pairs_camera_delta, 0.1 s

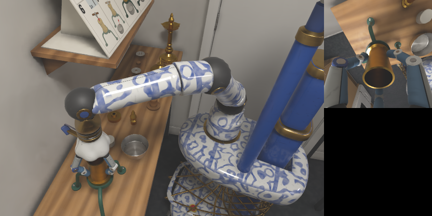R -185 172 703, -4 72 69, 85 -34 41, 51, tips 0 -34 146, 34 11 146, -24 19 146. Base. Camera 773, 5 -72 -69

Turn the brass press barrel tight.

position x=+0 y=+0 z=+0 rotation rx=+0.0 ry=+0.1 rz=+0.1 grip=+6 thumb thumb_x=+0 thumb_y=-3 thumb_z=+0 index index_x=+1 index_y=+2 index_z=+0 middle middle_x=-2 middle_y=+1 middle_z=+0 | base forward=+0 left=+0 turn_left=+0.0
